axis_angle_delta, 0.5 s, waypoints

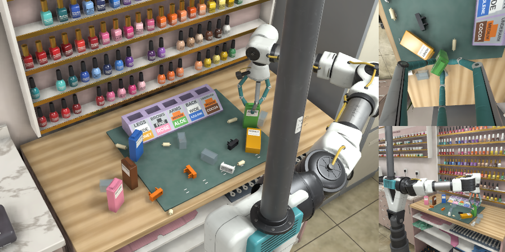R 546 -496 101, 0 0 -100, 80 -61 0, 31, tips 0 -24 199, 18 12 199, -17 12 199. Base. Camera -329 477 1192, 58 -45 -68, -59 -81 4

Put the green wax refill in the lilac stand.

position: 0.8 1.1 2.9; rotation: -0.32 0.11 -0.94 0.4; gripper: 1.1; thumb: 0.0 1.6 -0.4; index: -1.1 -1.3 -0.4; middle: 1.0 -1.3 -0.4
base: 0.0 0.0 0.0
